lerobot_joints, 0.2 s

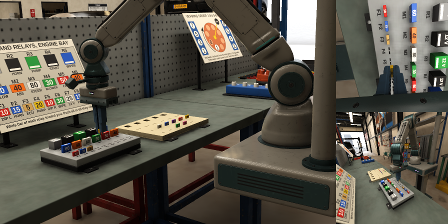R joints -23 34 7 97 -5 50 -57, 530 246 945, -1 -1 -100, 100 -2 -1, 4. Torso joints 524. Base. Camera -342 1062 1247, 59 -78 -22, -80 -60 -4
{"j1.pos": -22.9, "j2.pos": 34.0, "j3.pos": 6.6, "j4.pos": 97.1, "j5.pos": -5.3, "j6.pos": 49.9, "j7.pos": -57.3, "grip.pos": 4, "t1.pos": 524.5, "forward.pos": 0.0, "left.pos": 0.0, "turn_left.pos": 0.0}

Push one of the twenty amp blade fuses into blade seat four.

{"j1.pos": -25.0, "j2.pos": 36.6, "j3.pos": 6.7, "j4.pos": 95.9, "j5.pos": -5.6, "j6.pos": 48.4, "j7.pos": -54.9, "grip.pos": 2, "t1.pos": 524.5, "forward.pos": 0.0, "left.pos": 0.0, "turn_left.pos": 0.0}
